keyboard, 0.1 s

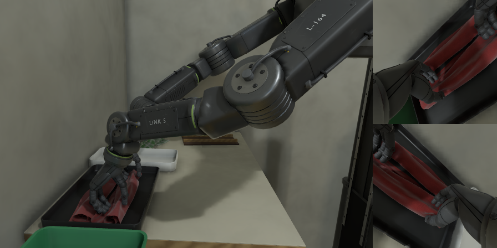R -156 344 751, 30 95 -4, -95 30 4, 30, tips 13 18 105, 17 60 105, 3 61 106, -11 61 103, -23 63 92. L -163 343 590, 29 96 2, 95 -29 -5, 30, tips 13 -18 104, 17 -60 105, 4 -61 105, -11 -61 102, -23 -63 92. Base. Camera 373, 1 24 97, 100 -2 0

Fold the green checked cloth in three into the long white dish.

-
